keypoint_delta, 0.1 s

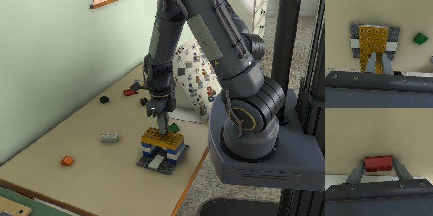R 25 620 1341, 19 98 -6, 30 0 95, 71. L -34 537 810, 1 100 -1, 46 0 89, 13. Base. Camera 639, -4 49 87, 100 7 0

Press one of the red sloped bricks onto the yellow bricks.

R499500500513500538489500461 L500500500500501500500501500 B500500500
